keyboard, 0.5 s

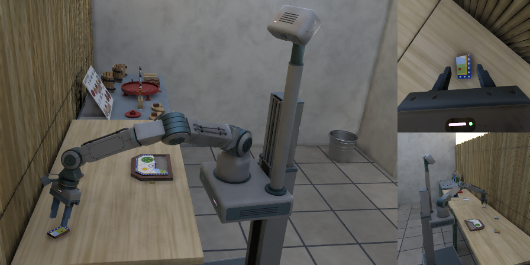R -437 835 1105, -23 94 -26, -78 -2 63, 54. Base. Camera 895, 2 40 92, 100 -6 0

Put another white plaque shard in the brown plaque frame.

> a2 f1 s4 e1 l1
